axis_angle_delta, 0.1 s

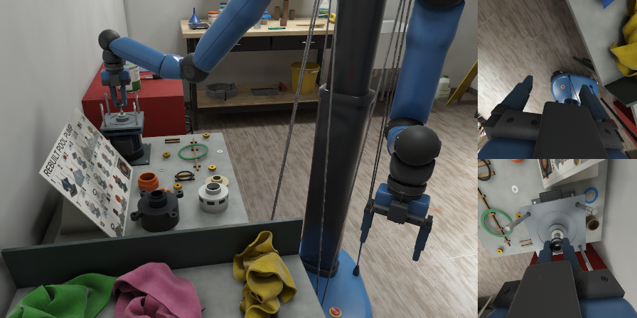R 197 -746 228, 0 0 -100, 65 -76 0, 23. L 409 265 193, 12 2 -99, 0 -100 -2, 94. Base. Camera 1057 275 724, -74 -44 -50, -51 86 1

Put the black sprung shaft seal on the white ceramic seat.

right position: 0.0 0.0 0.0; rotation: -0.63 0.78 0.00 1.3; gripper: 1.7
left position: 0.0 0.0 0.0
base: 0.0 0.0 0.0
